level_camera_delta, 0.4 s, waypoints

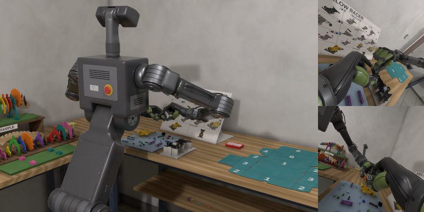R 23 509 1898, -77 58 25, -43 -77 47, 9, tips 14 30 124, 15 64 126, 7 44 66, -10 42 59, -22 40 54. L 11 515 1907, 63 32 -71, -75 2 -66, 20, tips 15 -22 125, 15 -71 125, 7 -44 74, -10 -40 66, -22 -39 60. Base. Camera 664, 0 23 97, 100 0 0

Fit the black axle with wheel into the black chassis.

R500500500500500500491t500504499i501495499m500500500r500500500l500500500 L500500500500500500491t500493500i500505500m500500500r500500500l500500500 B500500500
